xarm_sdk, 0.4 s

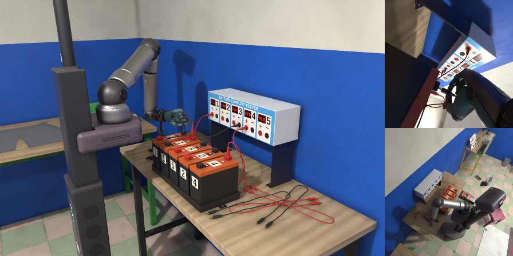R 410 42 1038, -18 -98 -7, 98 -19 10, 0, tips 17 35 106, 19 54 108, 6 45 63, -10 43 56, -22 42 50. Base. Camera -305 -1214 1502, 49 81 -32, 85 -52 -2
arm.set_servo_cartesian([410.1, 41.9, 1038.2, 125.1, 82.8, 24.3])
arm.set_gripper_position(0)
arm.move_thumb(17.0, 35.3, 105.7)
arm.move_index(18.9, 54.5, 108.3)
arm.move_middle(6.1, 44.7, 63.1)
arm.move_ring(-10.4, 43.3, 55.7)
arm.move_little(-22.0, 41.5, 50.5)
base.move(0.0, 0.0, 0.0)

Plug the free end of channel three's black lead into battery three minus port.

arm.set_servo_cartesian([409.0, 41.4, 1019.7, 111.4, 80.0, 10.7])
arm.move_thumb(20.4, 57.1, 91.1)
arm.move_index(24.7, 30.4, 87.4)
arm.move_ring(-10.6, 43.6, 55.5)
arm.move_little(-21.6, 41.5, 50.5)
base.move(-0.1, 0.0, 0.0)
